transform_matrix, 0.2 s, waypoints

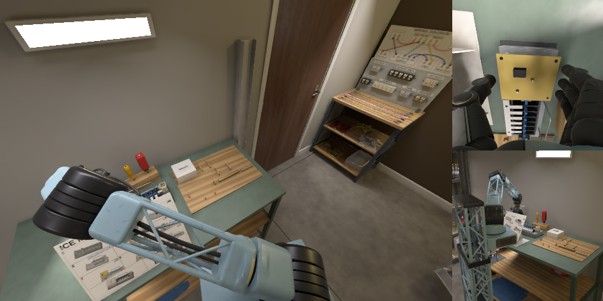R 575 660 98, 1 1 -100, 94 34 1, 129, tips 0 -78 176, 30 75 178, 0 75 178, -30 75 179. Base. Camera 20 184 928, 71 -17 -69, -24 -97 0
matrix: -0.342 0.940 0.009 0.575 0.940 0.342 0.009 0.660 0.006 0.012 -1.000 0.098; gripper: 0.129; thumb: 0.000 -0.078 0.176; index: 0.030 0.075 0.178; middle: 0.000 0.075 0.178; ring: -0.030 0.075 0.179
base: 0.000 0.000 0.000

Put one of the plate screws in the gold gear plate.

matrix: -0.342 0.940 0.009 0.575 0.940 0.342 0.009 0.659 0.006 0.011 -1.000 0.122; gripper: 0.130; thumb: 0.000 -0.079 0.176; index: 0.030 0.075 0.179; middle: 0.000 0.075 0.179
base: 0.000 0.000 0.001
